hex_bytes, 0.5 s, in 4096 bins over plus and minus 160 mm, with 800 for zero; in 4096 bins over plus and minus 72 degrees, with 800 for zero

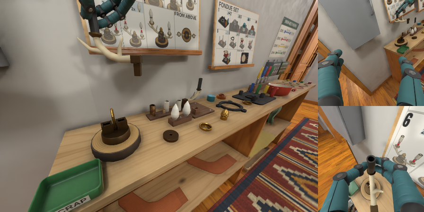R -137 -80 278, -83 53 17, 20 0 98, 10, tips 0 -14 144, 12 12 146, -12 14 147. L -416 -85 -257, -6 20 98, 91 41 -3, 126, tips 0 75 145, 12 -74 147, -12 -74 147. Base. Head -29 25. Camera 1070, 0 42 91, 100 0 0

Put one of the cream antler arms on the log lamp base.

73145FC3CA6780467CFFF800800800800800800800800800800800800800800800000800800800800800800800800800800800800800800
